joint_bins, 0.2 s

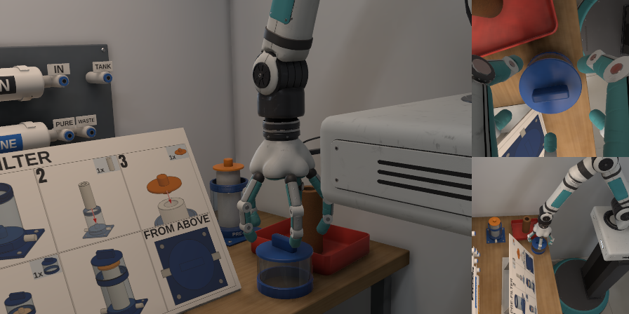R joints 5 32 128 -1 21 -119, 457 -33 109, 0 0 -100, -42 91 0, 108, tips 0 -62 147, 59 -19 146, 36 50 147, -36 50 147, -58 -19 146. Torso joints 840. Camera -153 575 403, 75 -63 -20, -65 -76 -4

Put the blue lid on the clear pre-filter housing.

128 143 124 128 117 128 174 128 126 128 132 126 128 130 132 128 126 132 128 123 126 128 128
